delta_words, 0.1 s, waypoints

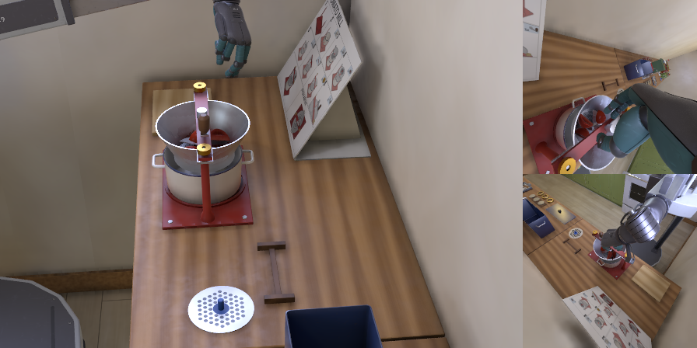R -80 866 1636, -34 94 -7, 52 13 -84, 36, tips 15 22 122, 24 73 123, 6 74 123, -9 31 78, -18 32 70. Base. Camera 1142, 0 58 81, 100 0 0

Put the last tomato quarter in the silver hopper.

R up 26 away 10 tipaway 0 open 1t500500500i500500499m500500500r500500500l501499500 B500501500
